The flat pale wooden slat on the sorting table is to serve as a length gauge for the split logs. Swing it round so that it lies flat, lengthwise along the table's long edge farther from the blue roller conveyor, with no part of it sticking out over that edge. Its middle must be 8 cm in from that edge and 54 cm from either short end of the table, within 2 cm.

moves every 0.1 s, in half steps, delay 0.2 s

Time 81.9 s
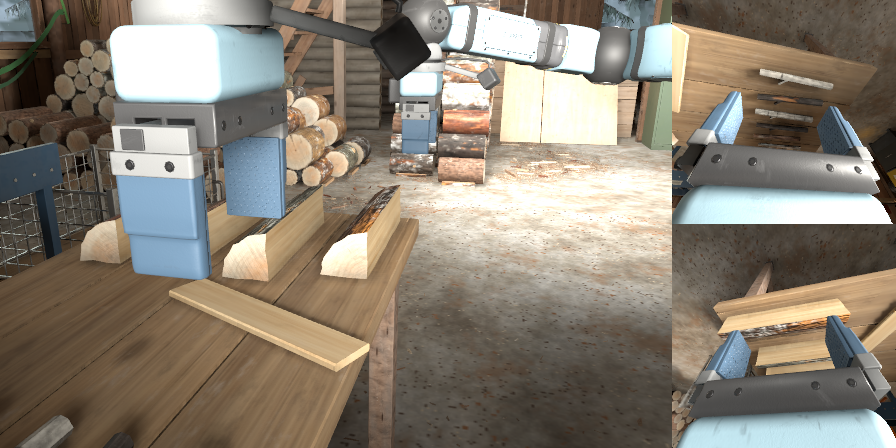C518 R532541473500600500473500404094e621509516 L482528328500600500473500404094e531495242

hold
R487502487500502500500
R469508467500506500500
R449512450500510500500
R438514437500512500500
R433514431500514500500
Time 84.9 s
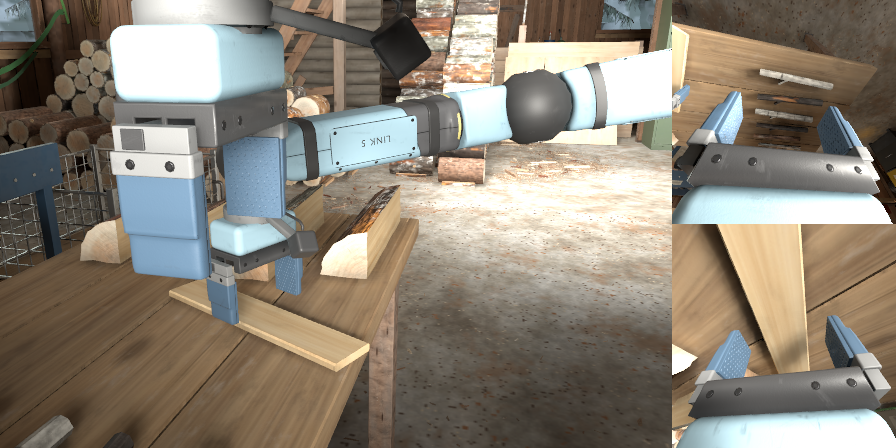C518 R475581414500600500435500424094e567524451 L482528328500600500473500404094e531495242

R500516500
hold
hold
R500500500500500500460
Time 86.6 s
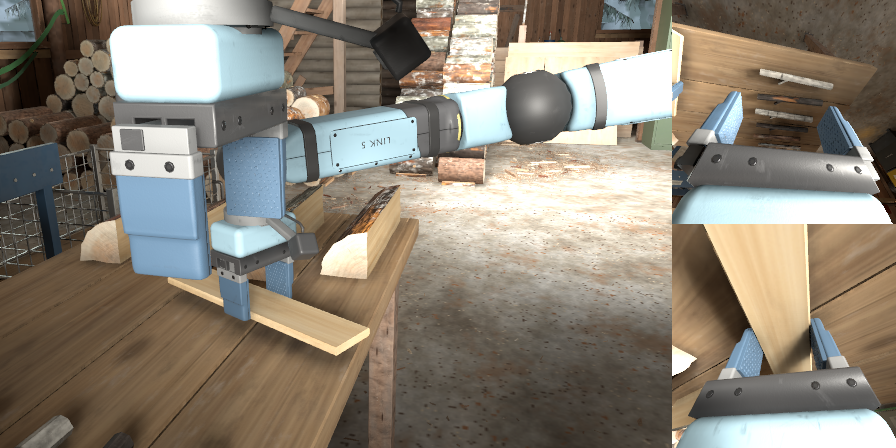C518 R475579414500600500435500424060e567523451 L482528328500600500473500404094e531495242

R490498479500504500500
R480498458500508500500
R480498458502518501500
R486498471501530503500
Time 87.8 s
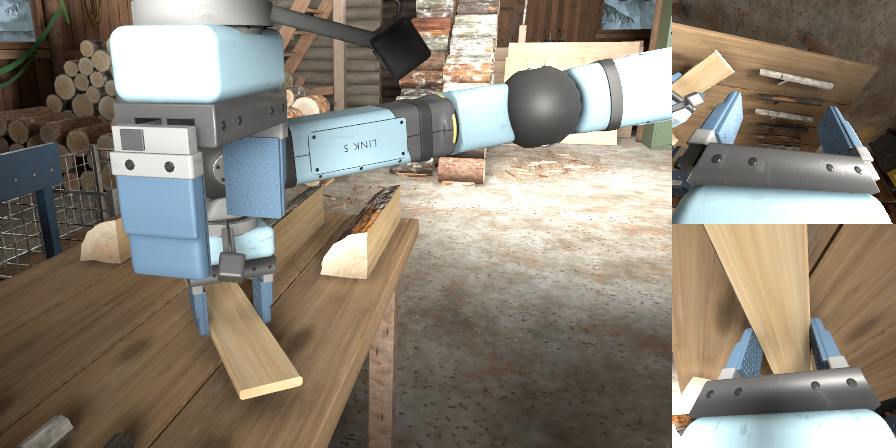C518 R469578399500600500407500464060e563522433 L482528329500600500473500404094e531495242

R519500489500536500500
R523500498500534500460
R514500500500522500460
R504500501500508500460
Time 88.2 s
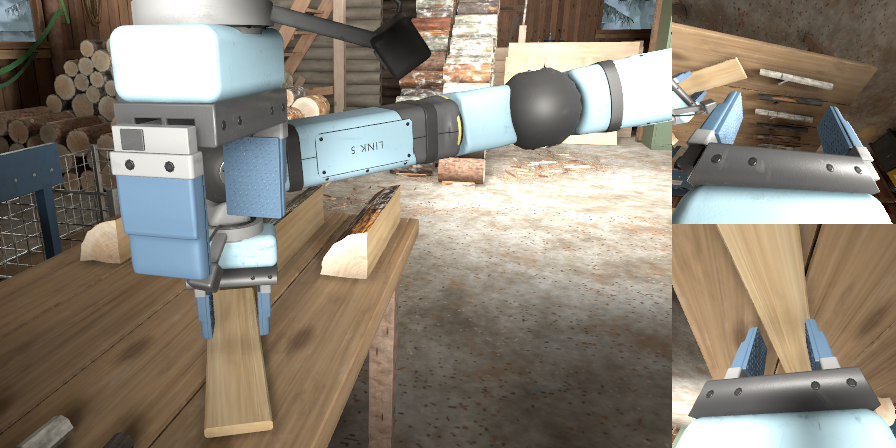C518 R472578395500600500400500494050e563523437 L482528328500600500473500404094e531495242

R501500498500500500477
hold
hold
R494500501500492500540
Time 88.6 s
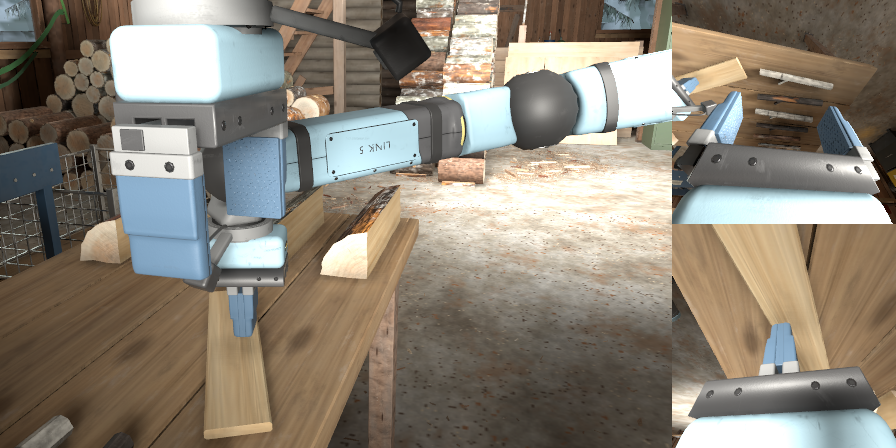C518 R474578395500600500400500501000e564523438 L482529328500600500473500404094e531495242

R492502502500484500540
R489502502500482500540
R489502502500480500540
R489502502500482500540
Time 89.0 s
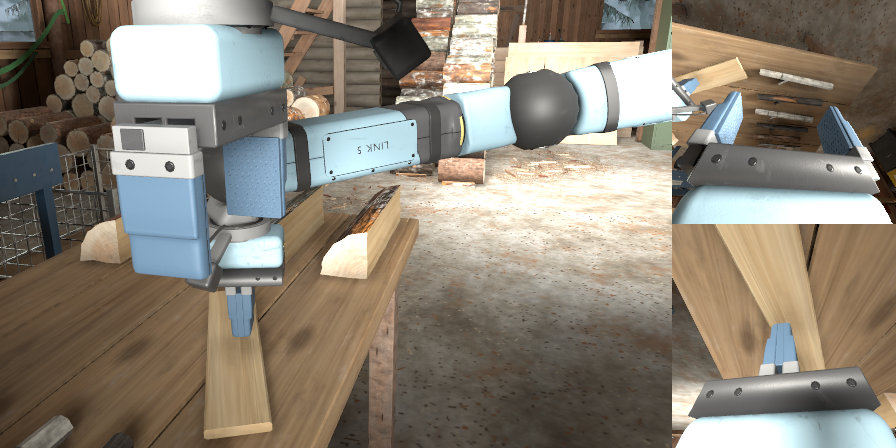C518 R472578395500600500400500493007e563523436 L482528328500600500473500404094e531495242

R489502502500488500540
R494502501500494500536
hold
hold
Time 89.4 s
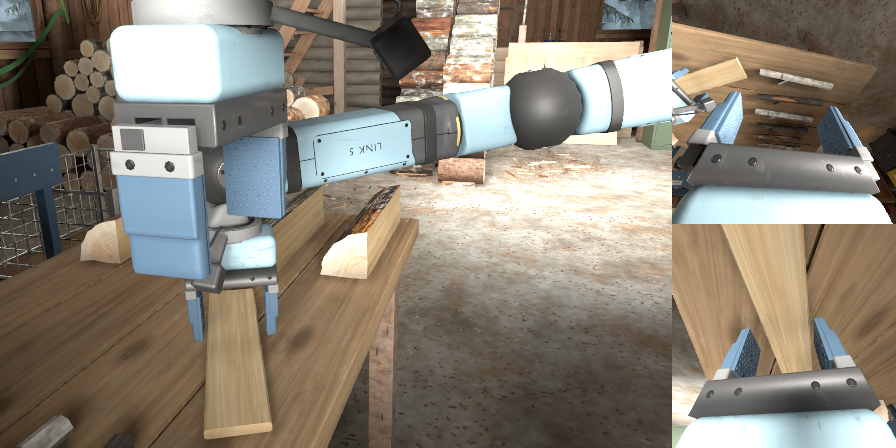C518 R470578395500600500402500482088e563522432 L482528328500600500473500404094e531495242

hold
R498514499
R498528499
R500530500
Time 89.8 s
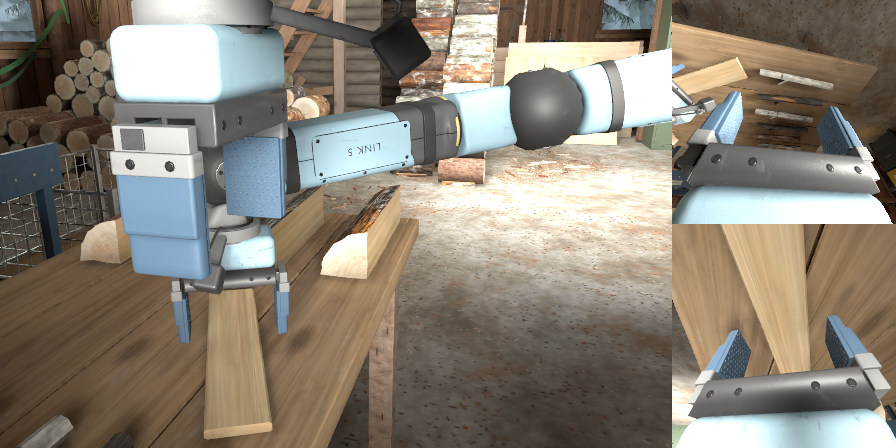C518 R470579395500600500402500482094e563522433 L482528328500600500473500404094e531495242

R500522500
R500512500
hold
hold
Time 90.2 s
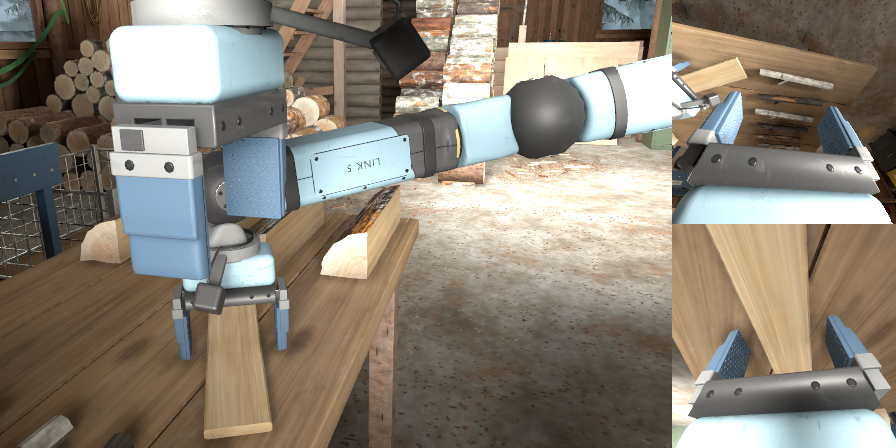C518 R470584395500600500402500482094e563525430 L482528329500600500473500404094e531495242

R500500500500500500460
R500500500500500500460
R500498500500500500460
R500498500500500500460
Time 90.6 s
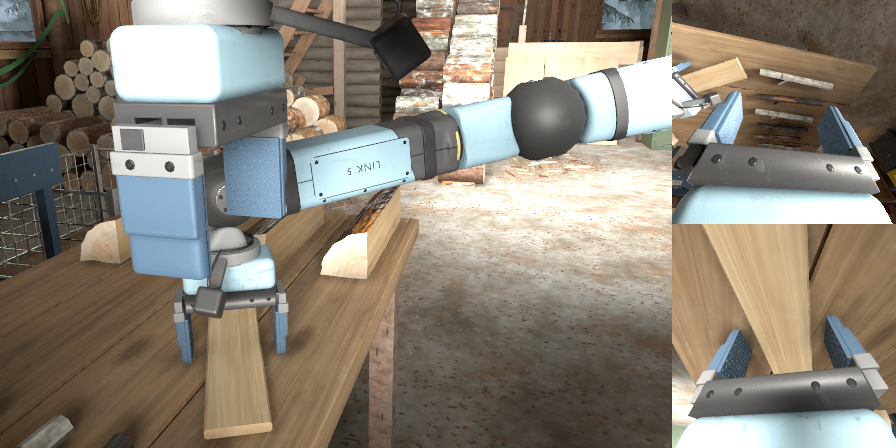C518 R470585396500600500402500482070e563525430 L482528328500600500473500404094e531495242

R500500500500500500490
R500500500500500500490
R501494498500500500490
R500484500
R500474500
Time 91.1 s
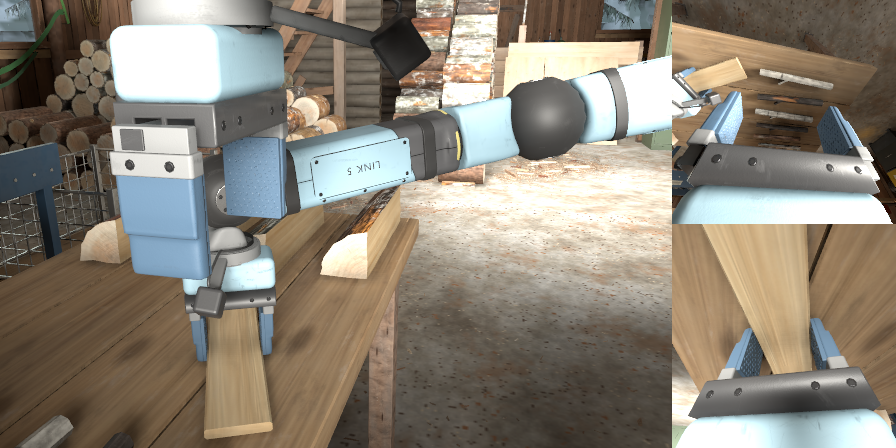C518 R470584395500600500402500482060e563525430 L482529328500600500473500404094e531495242

R500470500
R500476500
hold
hold
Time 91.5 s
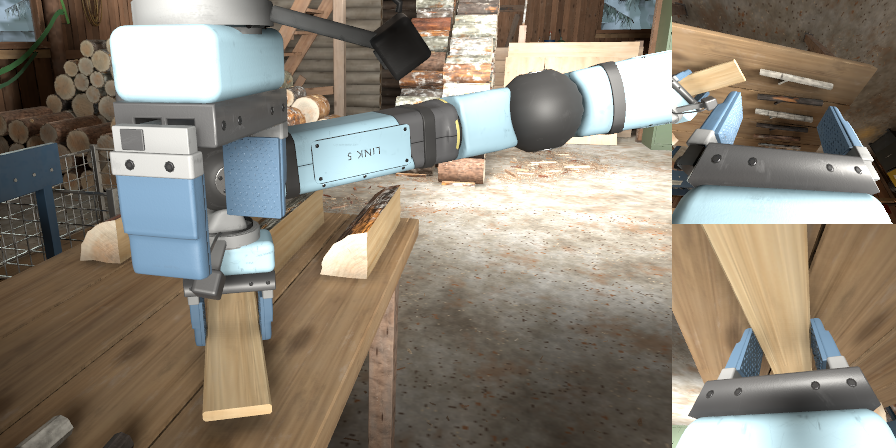C518 R470579395500600500402500482060e563522432 L482528328500600500473500404094e531495242

hold
R509500497500510500500
R520498492500520500500
R528498490500524500500
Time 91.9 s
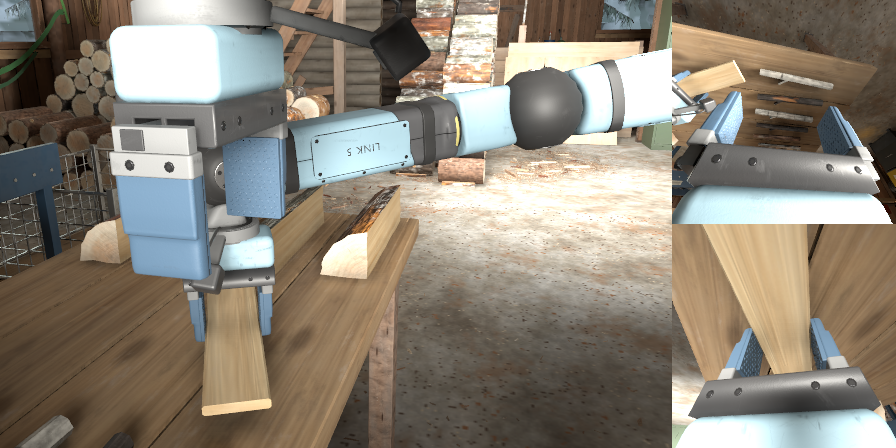C518 R471579395500600500401500485060e563522433 L482529328500600500473500404094e531495242

R533500490500528500500
R534500496500532500500
R535500502500532500500
R531502508500530500500
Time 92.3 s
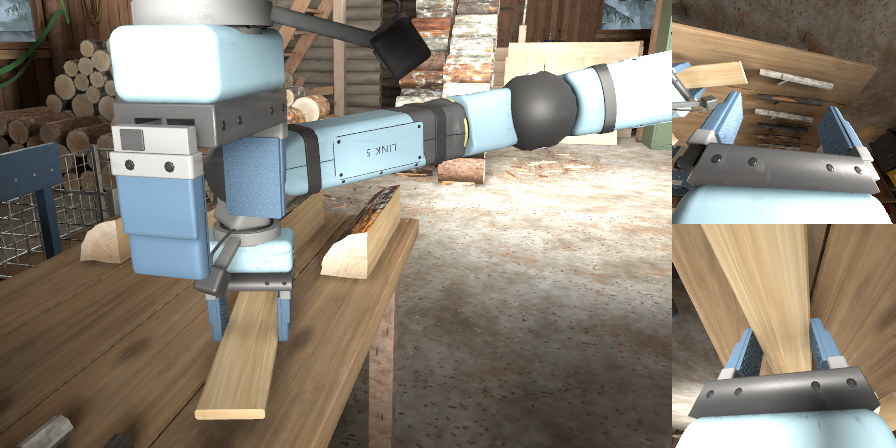C518 R477578393500600500400500503060e564524440 L482528328500600500473500404094e531495242

R526504515498526499500
R522514517498518499500
R516526515500508500500
R511528509
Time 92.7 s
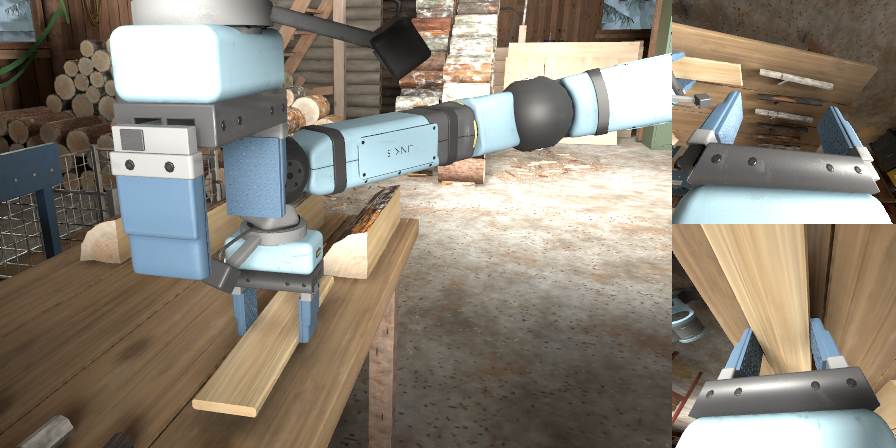C518 R483579396500600500403500524060e567526449 L482528328500600500473500404094e531495242

R505520503
R500510500
hold
R500500500
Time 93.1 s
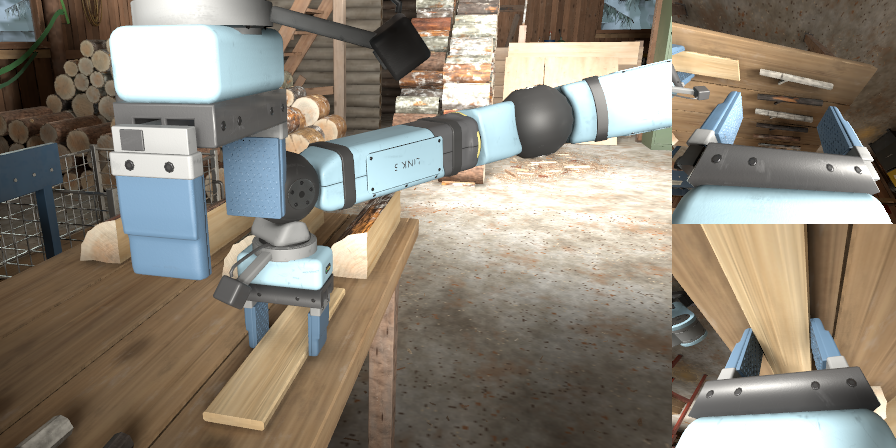C518 R485585398500600500403500526060e568529452 L482529329500600500473500404094e531495242

hold
R500500500500500500535
hold
hold
hold
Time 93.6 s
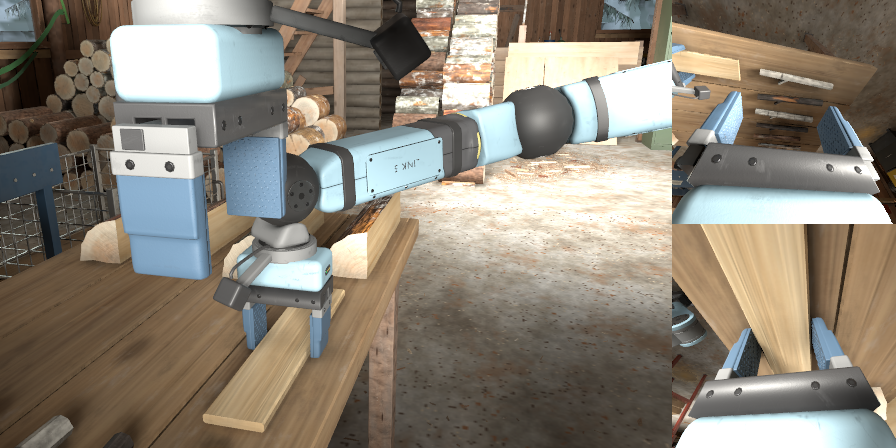C518 R485585398500600500403500526075e568529452 L482528328500600500473500404094e531495242

R500494500
R500466500
R500434500
R500410500
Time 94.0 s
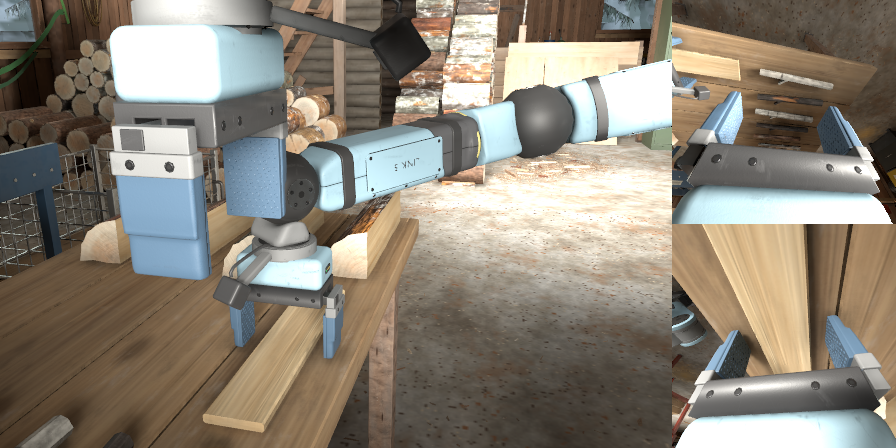C518 R485582398500600500403500526094e568527453 L482529328500600500473500404094e531495242

R500400500
R500402500
R500416500
R500452500e499482502
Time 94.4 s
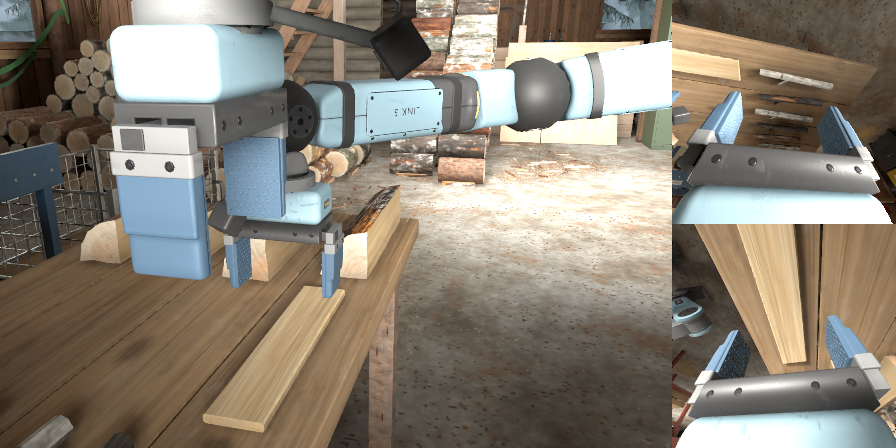C518 R485563397499600500403499526094e567520455 L482528328500600500473500404094e531495242

R500486500e499502497
Re499506497
hold
hold
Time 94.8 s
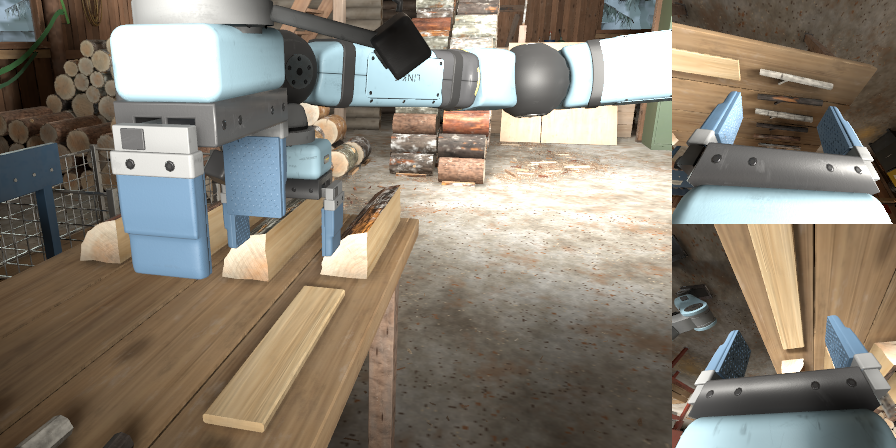C518 R485554397500600500403500526094e567515455 L482528329500600500473500404094e531495242

hold
hold
hold
hold
